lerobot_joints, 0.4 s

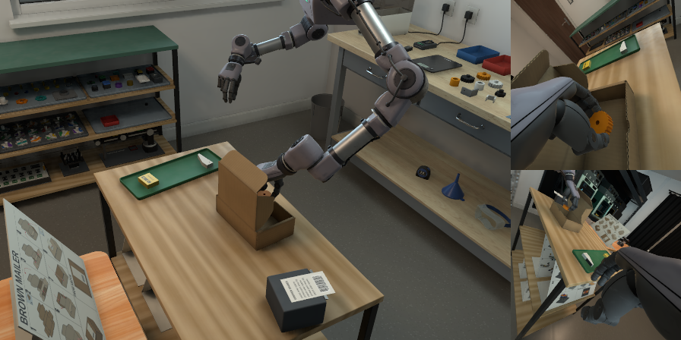R joints -24 25 96 -100 57 92, 292 -191 915, 11 23 -97, 41 88 25, 47, tips 15 16 125, 23 78 126, 5 78 126, -11 40 66, -27 38 59. L joints -45 49 89 -64 22 90, 237 413 882, 5 -3 -100, -86 51 -6, 34, tips 15 -21 124, 23 -71 125, 5 -70 125, -12 -43 56, -28 -40 51. Torso joints 624. Base. Camera 438 1592 1742, -12 -83 -54, -99 11 4
{"right_j1.pos": -23.6, "right_j2.pos": 25.5, "right_j3.pos": 96.3, "right_j4.pos": -100.2, "right_j5.pos": 57.5, "right_j6.pos": 92.3, "right_grip.pos": 49, "right_thumb_x.pos": 15.2, "right_thumb_y.pos": 16.0, "right_thumb_z.pos": 124.8, "right_index_x.pos": 23.3, "right_index_y.pos": 77.9, "right_index_z.pos": 125.5, "right_middle_x.pos": 5.0, "right_middle_y.pos": 77.7, "right_middle_z.pos": 125.8, "right_ring_x.pos": -11.3, "right_ring_y.pos": 40.1, "right_ring_z.pos": 65.6, "right_little_x.pos": -27.1, "right_little_y.pos": 37.7, "right_little_z.pos": 59.1, "left_j1.pos": -44.8, "left_j2.pos": 49.0, "left_j3.pos": 89.1, "left_j4.pos": -63.6, "left_j5.pos": 21.5, "left_j6.pos": 89.6, "left_grip.pos": 36, "left_thumb_x.pos": 15.4, "left_thumb_y.pos": -21.3, "left_thumb_z.pos": 124.0, "left_index_x.pos": 22.7, "left_index_y.pos": -71.2, "left_index_z.pos": 124.9, "left_middle_x.pos": 5.0, "left_middle_y.pos": -70.0, "left_middle_z.pos": 125.0, "left_ring_x.pos": -11.8, "left_ring_y.pos": -42.7, "left_ring_z.pos": 55.5, "left_little_x.pos": -27.6, "left_little_y.pos": -39.6, "left_little_z.pos": 50.9, "t1.pos": 624.2, "forward.pos": 0.0, "left.pos": 0.0, "turn_left.pos": 0.0}

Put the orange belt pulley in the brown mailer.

{"right_j1.pos": -23.6, "right_j2.pos": 25.5, "right_j3.pos": 96.3, "right_j4.pos": -100.2, "right_j5.pos": 57.5, "right_j6.pos": 92.3, "right_grip.pos": 49, "right_thumb_x.pos": 15.1, "right_thumb_y.pos": 15.9, "right_thumb_z.pos": 124.8, "right_index_x.pos": 23.2, "right_index_y.pos": 78.4, "right_index_z.pos": 125.9, "right_middle_x.pos": 5.0, "right_middle_y.pos": 77.8, "right_middle_z.pos": 125.8, "right_ring_x.pos": -11.5, "right_ring_y.pos": 40.1, "right_ring_z.pos": 65.7, "right_little_x.pos": -27.1, "right_little_y.pos": 37.7, "right_little_z.pos": 59.2, "left_j1.pos": -42.5, "left_j2.pos": 46.2, "left_j3.pos": 86.2, "left_j4.pos": -65.4, "left_j5.pos": 23.8, "left_j6.pos": 88.0, "left_grip.pos": 20, "left_thumb_x.pos": 15.4, "left_thumb_y.pos": -38.3, "left_thumb_z.pos": 121.0, "left_index_x.pos": 21.7, "left_index_y.pos": -63.8, "left_index_z.pos": 123.8, "left_middle_x.pos": 5.0, "left_middle_y.pos": -61.4, "left_middle_z.pos": 122.2, "left_ring_x.pos": -11.5, "left_ring_y.pos": -41.9, "left_ring_z.pos": 56.2, "left_little_x.pos": -27.6, "left_little_y.pos": -40.6, "left_little_z.pos": 50.9, "t1.pos": 624.1, "forward.pos": 0.0, "left.pos": 0.0, "turn_left.pos": 0.0}
